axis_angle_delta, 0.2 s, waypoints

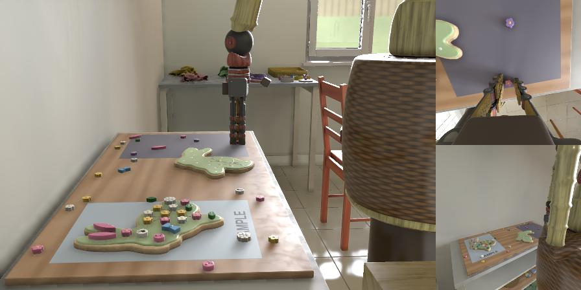R 517 -170 34, 1 0 -100, 23 -97 0, 26. Base. Camera 118 1092 353, 33 -91 -25, -94 -34 -1

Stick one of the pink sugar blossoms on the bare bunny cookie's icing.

position: 0.0 0.0 0.0; gripper: 1.0
base: 0.1 0.0 0.0
